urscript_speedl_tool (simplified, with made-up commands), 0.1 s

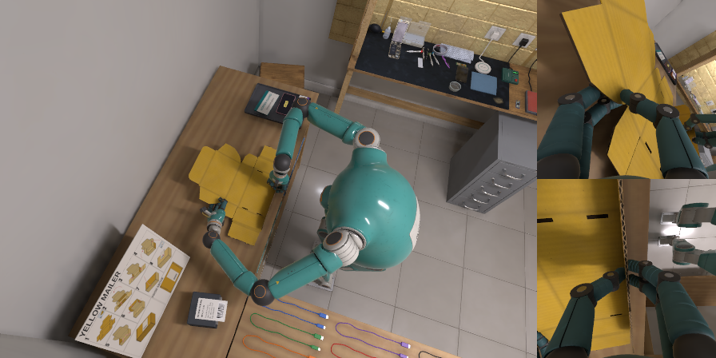R 95 1463 730, -4 100 0, 94 4 -34, 0, tips 0 -7 144, 12 6 146, -12 7 146. L -163 1448 660, 6 37 93, 72 -66 22, 0, tips 0 -1 141, 12 -19 145, -12 -11 145. Base. Camera 1510, 3 88 47, 100 -4 0

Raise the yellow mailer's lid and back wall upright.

right: speedl(in_tool([0.000, 0.000, 0.000, 0.00, 0.00, 0.00]), a=5)
right: rq_move(255)
right: set_thumb([0.000, 0.000, 0.000])
right: set_index([0.000, 0.000, 0.000])
right: set_middle([0.000, 0.000, 0.000])
left: speedl(in_tool([0.004, 0.053, -0.028, -0.30, 0.08, 0.69]), a=5)
left: rq_move(255)
left: set_thumb([0.000, 0.000, 0.000])
left: set_index([0.000, 0.000, 0.000])
left: set_middle([0.000, 0.000, 0.000])
set_base([0.000, 0.000, 0.00])
